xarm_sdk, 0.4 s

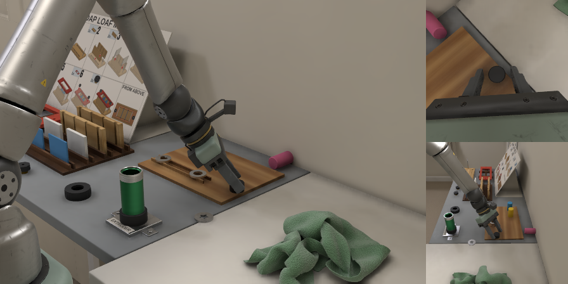R 591 30 32, 46 -35 -81, -60 -80 0, 50. Camera -291 -858 619, 63 68 -37, 73 -68 -1
arm.set_servo_cartesian([591.2, 29.8, 32.1, 179.9, -35.6, -37.0])
arm.set_gripper_position(385)

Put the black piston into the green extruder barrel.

arm.set_servo_cartesian([591.2, 29.9, 32.0, 179.9, -35.6, -37.1])
arm.set_gripper_position(0)
